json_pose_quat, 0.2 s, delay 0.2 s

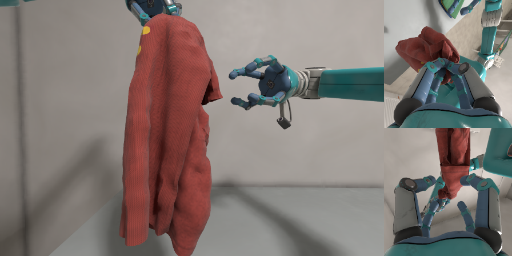R 525 -80 397, -43 89 -10, -66 -24 71, 59, tips 0 -37 123, 36 0 123, 0 36 123, -36 0 123. L 474 52 491, -27 -60 -75, 39 -78 48, 0, tips 0 2 122, 7 0 125, 0 -11 124, -9 0 125. Base. Head 3 2. Camera 168 4 325, 100 5 -4, 5 -100 0
{"right": {"position": [0.525, -0.080, 0.397], "rotation": [0.107, -0.427, 0.608, 0.661], "gripper": 0.059, "thumb": [0.000, -0.037, 0.123], "index": [0.036, 0.000, 0.123], "middle": [0.000, 0.036, 0.123], "ring": [-0.036, 0.000, 0.123]}, "left": {"position": [0.474, 0.052, 0.491], "rotation": [0.293, 0.924, 0.152, -0.195], "gripper": 0.000, "thumb": [0.000, 0.002, 0.122], "index": [0.007, 0.000, 0.125], "middle": [0.000, -0.011, 0.124], "ring": [-0.009, 0.000, 0.125]}, "base": [0.000, 0.000, 0.000], "head": [0.052, 0.036]}

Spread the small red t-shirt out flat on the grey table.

{"right": {"position": [0.514, -0.079, 0.395], "rotation": [0.094, -0.443, 0.601, 0.659], "gripper": 0.060, "ring": [-0.037, 0.000, 0.123]}, "left": {"position": [0.467, 0.054, 0.484], "rotation": [0.254, 0.942, 0.059, -0.211], "thumb": [0.000, -0.024, 0.100], "index": [-0.033, 0.000, 0.085], "middle": [0.000, 0.028, 0.089], "ring": [0.031, 0.000, 0.085]}, "head": [0.051, 0.038]}
